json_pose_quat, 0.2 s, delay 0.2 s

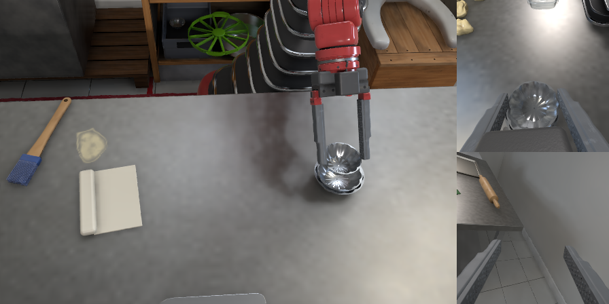R 647 68 303, 55 78 -29, 83 -45 33, 80. L 5 698 77, -7 71 -70, 99 10 1, 62. Camera 235 1099 642, -6 -59 -80, -100 6 2
{"right": {"position": [0.647, 0.068, 0.303], "rotation": [0.179, -0.637, -0.491, -0.567], "gripper": 0.080}, "left": {"position": [0.005, 0.698, 0.077], "rotation": [0.286, -0.617, -0.685, -0.262], "gripper": 0.062}}

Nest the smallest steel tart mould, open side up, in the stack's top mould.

{"right": {"rotation": [0.179, -0.636, -0.491, -0.567]}, "left": {"position": [0.000, 0.697, 0.074], "rotation": [0.287, -0.616, -0.686, -0.261], "gripper": 0.058}}
